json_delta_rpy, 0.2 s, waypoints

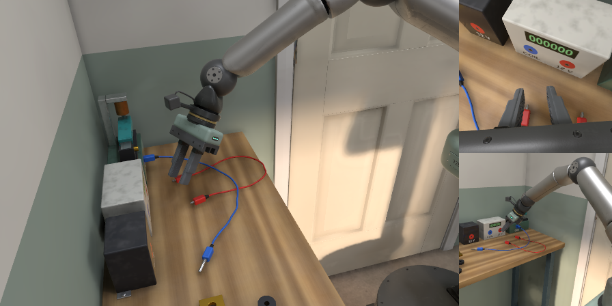R 774 -110 899, 50 27 -82, 49 -87 1, 30. Camera 798 536 1351, -17 -83 -54, -97 24 -5

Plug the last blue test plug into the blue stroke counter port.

{"arm": {"position": {"x": -11.4, "y": 48.1, "z": -3.0}, "rotation": {"roll": 0.7, "pitch": 0.2, "yaw": 9.0}}}
